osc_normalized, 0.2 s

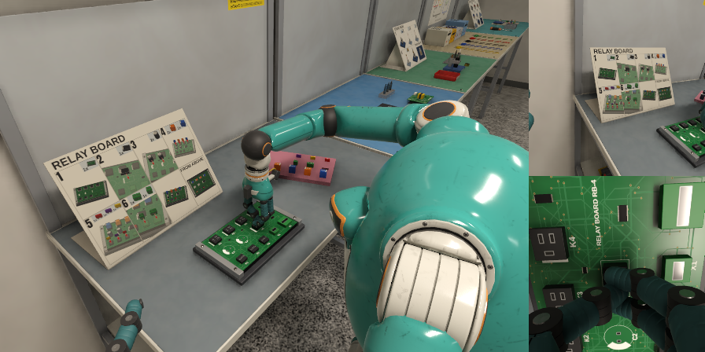R 411 -60 55, 0 -1 -100, -98 20 0, 0, tips 0 0 142, 12 -1 144, -12 -1 144. L 348 478 326, 76 -64 -7, -64 -77 6, 126, tips 0 75 145, 12 -74 147, -12 -74 147. Base. Camera 61 555 664, 40 -74 -55, -88 -47 -1

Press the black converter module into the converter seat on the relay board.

[-0.001, -0.001, 0.012, 0.000, 0.000, 0.000, 1.00, 0.000, 0.006, 0.000, 0.000, -0.008, -0.005, 0.000, -0.008, -0.005, 0.000, 0.000, 0.000, 0.000, 0.000, 0.000, -1.00, 0.000, 0.000, 0.000, 0.000, 0.000, 0.000, 0.000, 0.000, 0.000, 0.000, 0.000, 0.000]
